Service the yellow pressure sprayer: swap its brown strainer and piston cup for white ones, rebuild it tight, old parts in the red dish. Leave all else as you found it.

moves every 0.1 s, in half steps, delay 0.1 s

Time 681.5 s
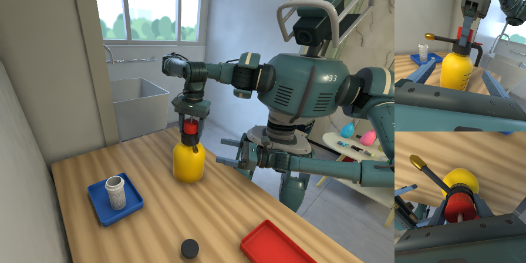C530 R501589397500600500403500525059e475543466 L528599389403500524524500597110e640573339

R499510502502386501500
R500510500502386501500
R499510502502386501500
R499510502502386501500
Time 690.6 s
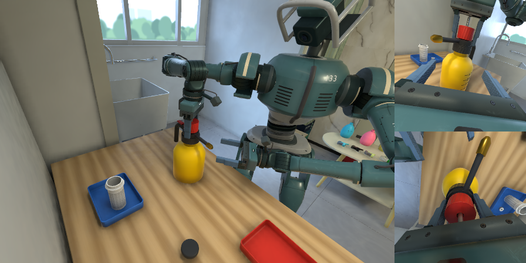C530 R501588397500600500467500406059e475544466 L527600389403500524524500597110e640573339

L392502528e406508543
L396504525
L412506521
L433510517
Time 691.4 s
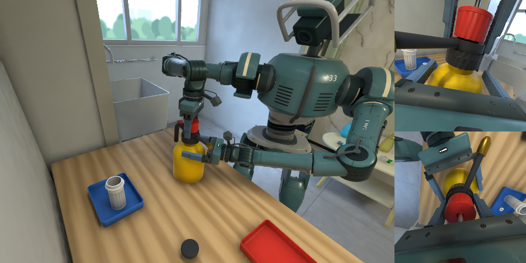C530 R501588397500600500467500406059e475544466 L499602397403500524524500597110e616578353

hold
L498500499500500500493
hold
hold
L500500500500500500493
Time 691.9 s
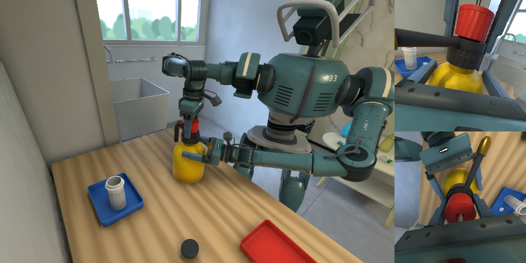C530 R501588397500600500467500406059e475544466 L499602396403500524524500597107e616578353

hold
L500502500500500500493
L500504500
L500510500
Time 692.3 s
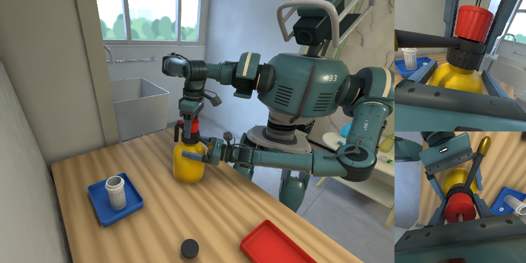C530 R501588397500600500467500406059e475544466 L499602396403499524524500597105e616578353

L500516500
L500516500499500497500
hold
hold
R499502502500488500500
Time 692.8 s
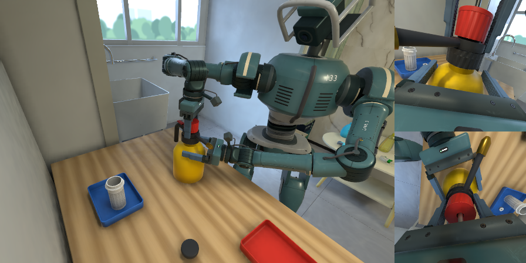C530 R501588397500600500467500406059e475544466 L499602396403498524524500597105e616579354

R499494502500472500500
R497492501499448502500
R498494499502428501500
R498498499502418501500
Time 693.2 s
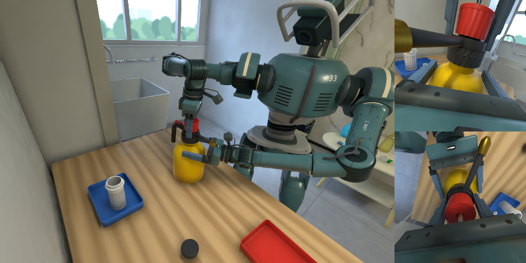C530 R501587397499600500487500401059e475543466 L499602396403498524524500597105e616579354

R498498499500420500500
R499498502500438500500
R499496502500462500500
R498494499500482500500
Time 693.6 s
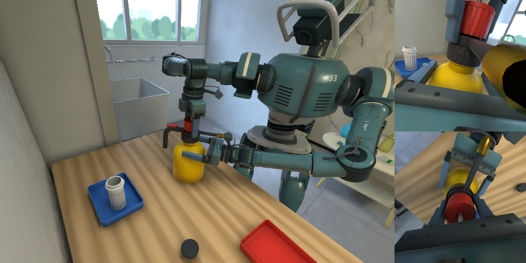C530 R501586397499600500541500409059e475544466 L499602396403498524524500597105e616579354

R498492499
R498494499
R498496499
hold
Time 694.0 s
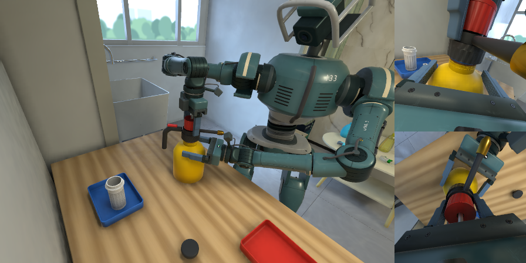C530 R501585397499600500548500412059e475544466 L499602396403498524524500597105e616579354

hold
hold
hold
R497500501
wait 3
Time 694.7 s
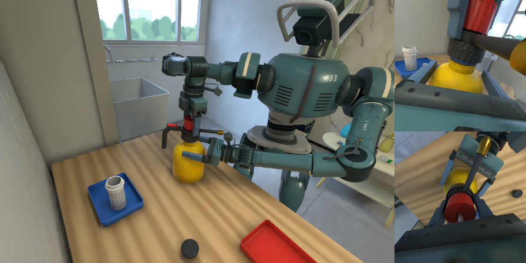C530 R501585397499600500548500412059e475543466 L499602396403498524524500597105e616579354

R498500499500544500500 L500516500499500495490
R498500499500586500500 L500516500499500495510
R498500499500604500500
R498500499498604499500
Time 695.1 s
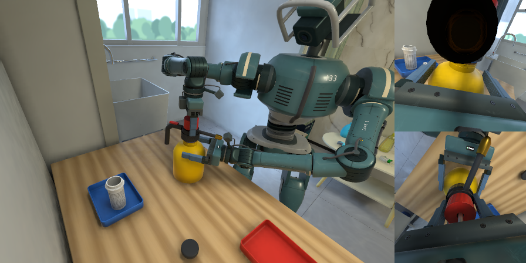C530 R501585397499600500510500400059e475544466 L499603396403499524524500597110e616579354

R500500500498606499500
R499500502500598500500
R500500500500562500500
R498500499500524500500 L500504500
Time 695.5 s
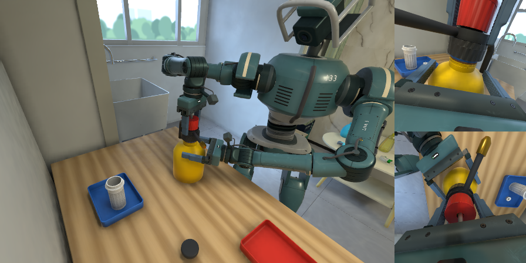C530 R501585397499600500441500419059e475544466 L499603396403499524524500597110e616579354

L500478500
L497450501500500500490
R500498500 L489438503500500500480
L480450507
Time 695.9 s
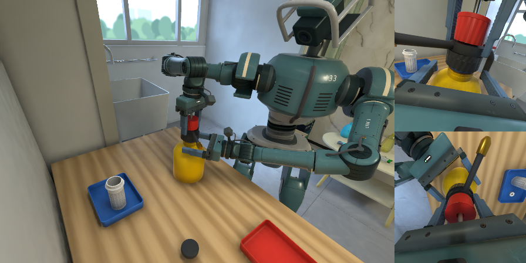C530 R500585397500600500437500422059e475544466 L498596396403500524524500597099e616575352

L485472505
L495492501
hold
L500500500500500500460
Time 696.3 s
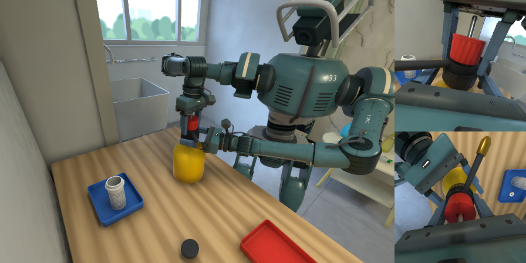C530 R501585397499600500438500422059e475544466 L496591397403500524524500597090e613570351

L500500500500500500460
L500500500500500500460
L500500500500500500460
L502500501500502500490
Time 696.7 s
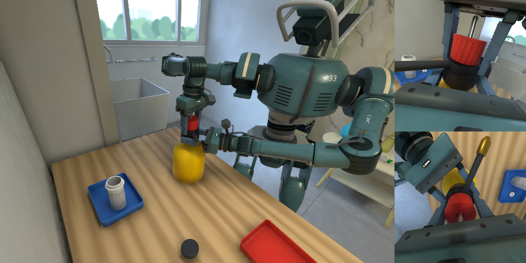C530 R501585397500600500438500422059e475544466 L496591397403500524524500597067e613570351

L502500501500502500490
L500500500500500500490
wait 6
R502498501
hold
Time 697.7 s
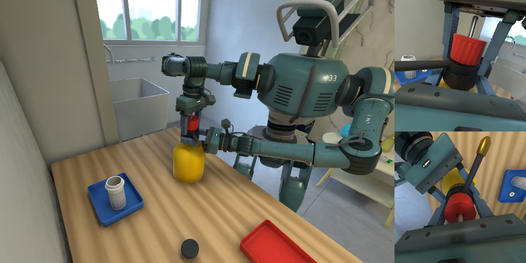C530 R501585397500600500437500422059e475544466 L495591397403500524524500597066e613570351

hold
hold
R500500500500500500514
hold
L500500500
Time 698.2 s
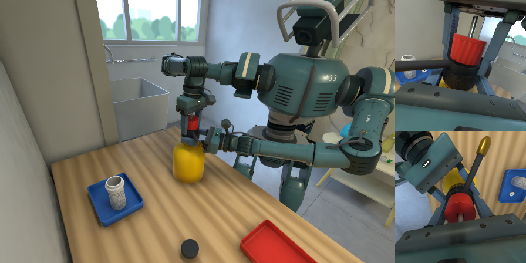C530 R501585397499600500437500422062e475544466 L496591397403500524524500597066e613570351

hold
R500476500
R500436500
R503422499
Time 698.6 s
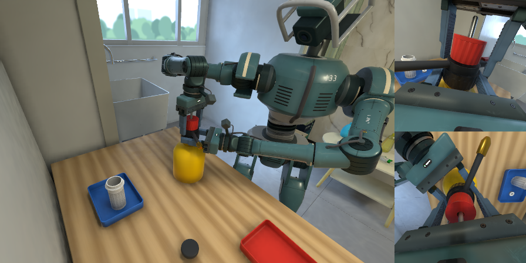C530 R501583397499600500437500422073e475544465 L496591397403501524524500597066e613570351

R502444501
R500464500
R500472500
R500472500e496496486
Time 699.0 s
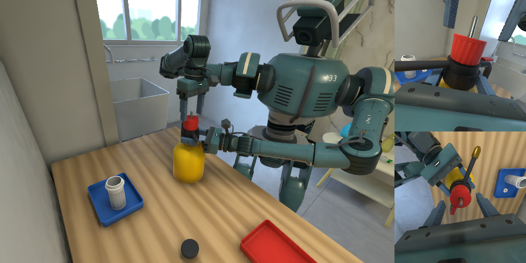C530 R501570397499600500437500422073e474545460 L496591397403501524524500597066e613570351

R500472500e498488492 Le500500500
R501472498e499480495 Le501500498
R500472500e499476497 L500498500e501500498
R500470500e501472498 L500492500e499492497
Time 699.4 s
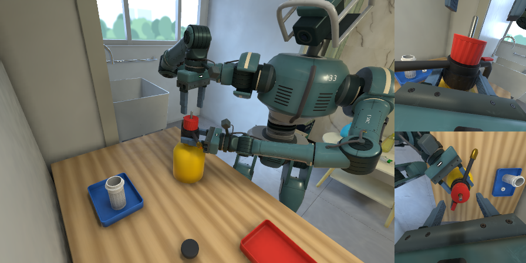C530 R501564397499600500437500422073e474542458 L496591397403501524524500597066e613570351

R500470500e502470501 L500484500e498486496
R500468500e503468502 L500480500e496482495
R500468500e503468502 L500480500e496482495
R500470500e503470502 L501480503e499484495
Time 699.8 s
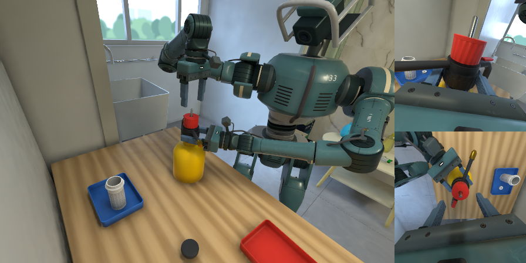C530 R501558397500600500438500422073e474536458 L496588397403501524524500597066e613567351

R500470500e504470500 L501480503e498484496
R500466500e506466501 L500478500e496480495
R500450500e510452503 L500470500e495472493
R500434500e516438505 L500460500e495466493
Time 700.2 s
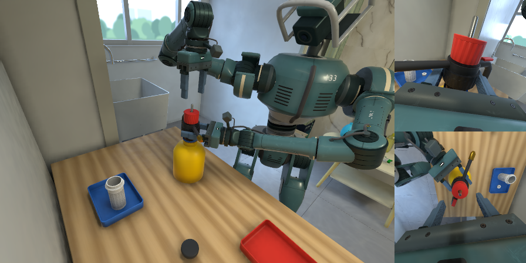C530 R501551397500600500438500422073e475529458 L496584397403501524524500597066e612563350

R499436502499502502500e519438506 L500454500e495456493
R501462503 L501446498e495446493
L510444499e504448489
L535452490e526448476
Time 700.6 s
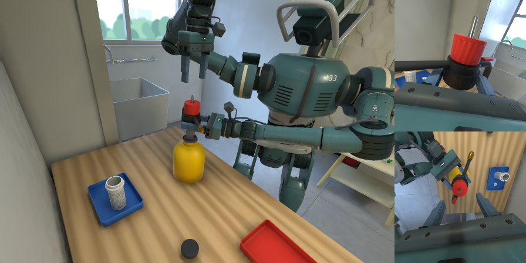C530 R501539397500600500437500422073e478519460 L496575397403500524524500597066e611554348

L566466482e549460463
L587484476e570472455
L597498475e580492456
L600512474e585506461
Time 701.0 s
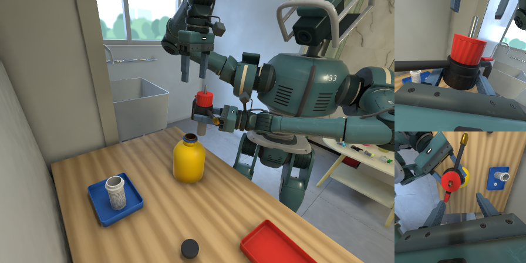C530 R501540397500600500437500422073e478519460 L508567394403501524524500597066e621545341

L595528476e585526468
L578554480e575552478
L562576485e563576490
L545594489e553590500
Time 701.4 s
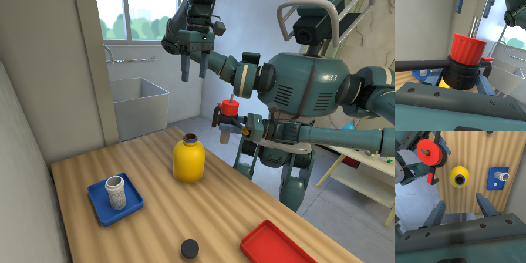C530 R501539397499600500437499422073e478518460 L527573389403500524524500597066e638549334

L532586493e542580508
L518552497e521546507
Le505512503
L500502500500500500500
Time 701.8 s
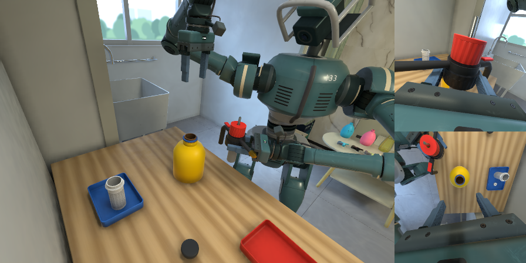C530 R501539397499600500437499422073e478519460 L535589387403500524524500597066e647565335

hold
hold
hold
R500536500500484500497
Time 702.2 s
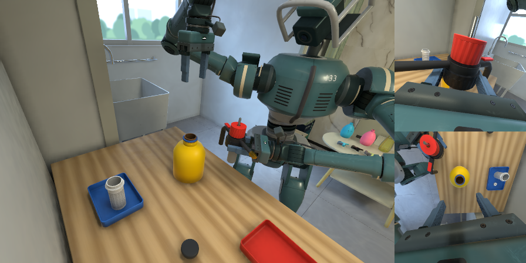C530 R501540397499600500437500422073e478519460 L535590387403500524524500597066e647565335

R500570500502470501496e484552500
R498586499501466498500e483566502
R498586499501468498500
R499584502500466500500
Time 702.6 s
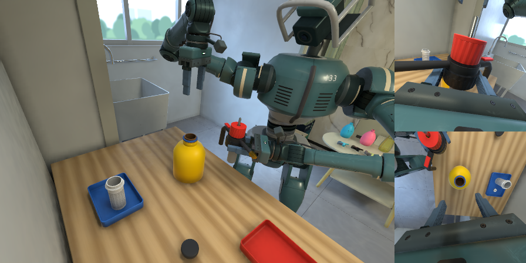C530 R501552397500600500451500413069e476527460 L535590387403500524524500597066e647565335

R501584503500466500500
R500584500500466500500
R500584500500466500500
R500584500500466500500
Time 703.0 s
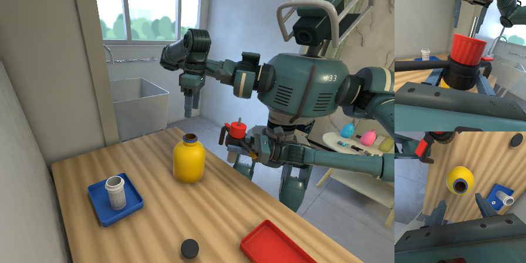C530 R501570397500600500474500403069e475537463 L535590387403500524524500597066e647565335

R500576500500470500500
R500548500500482500500
hold
hold
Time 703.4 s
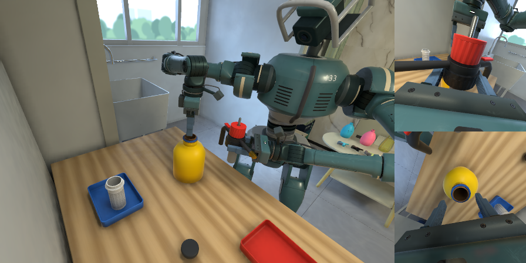C530 R501585397500600501495501400069e475542466 L535590387403500524524500597066e647565335

R499498502500500500500
hold
R500500500
hold
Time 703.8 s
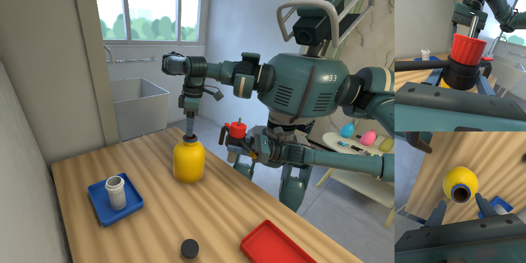C530 R501585397500600500495500400069e475542466 L535590387403500524524500597066e647565335

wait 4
R503520499
R504536498
R503532499
R502518501
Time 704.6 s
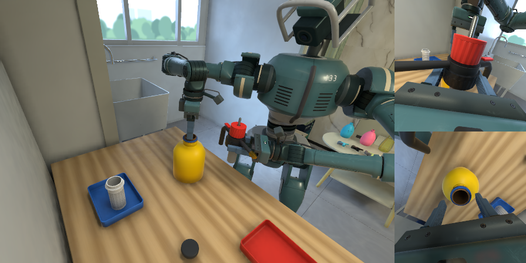C530 R501589397500600501495501400069e475543466 L535590387403500524524500597066e647565335

R502512501
R500510500
R500506500
R500502500
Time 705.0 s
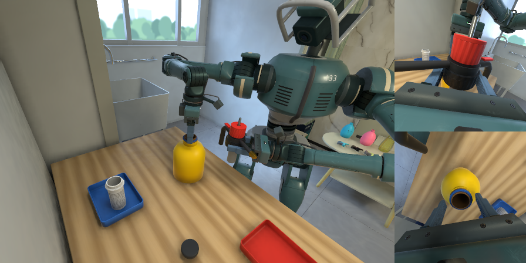C530 R501592397500600501495501400069e475543466 L535590387403500524524500597066e647565335

hold
R500500500500500500460
R500500500500500500460
R500500500500500500460
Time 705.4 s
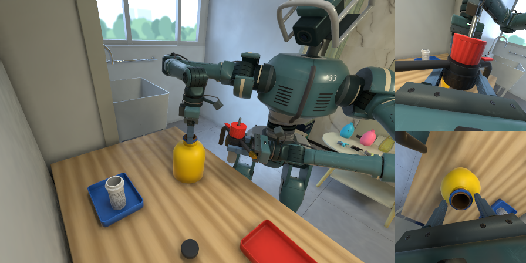C530 R501593397500600501495501400060e475543467 L535590387403500524524500597066e647565335

R500500500500500500460
R500500500500500500490
R500500500500500500490
R500500500500500500490
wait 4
R500478500
R500460500
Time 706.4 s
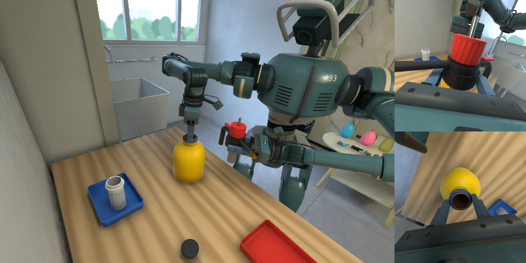C530 R501593397500600501495501400052e475543467 L535590387403500524524500597066e647565335

R500468500
hold
hold
hold
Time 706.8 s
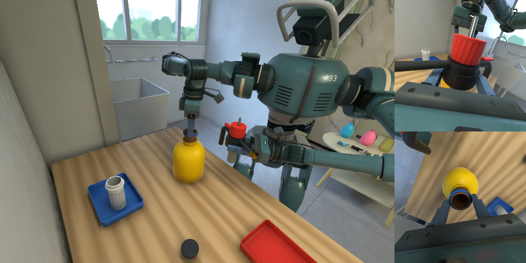C530 R501587397500600501495501400052e475542466 L535590387403500524524500597066e647565335

hold
hold
hold
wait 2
R500518500
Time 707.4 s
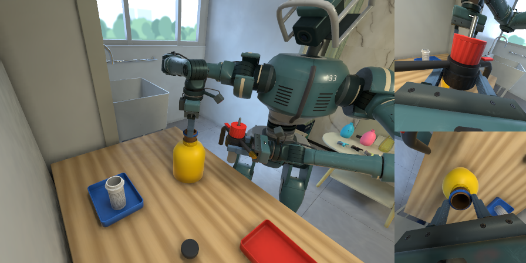C530 R501587397500600501495501400052e475542466 L535590387403500524524500597066e647565335

R500532500
R500530500
R500518500500500500510
R500508500
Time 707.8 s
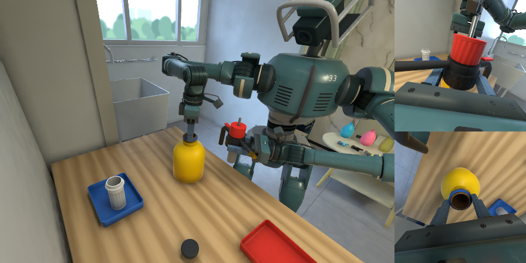C530 R501592397500600501495501400052e475543466 L535590387403500524524500597066e647565335

hold
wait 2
R500498500
R500496500500500500460
R500496500500500500460
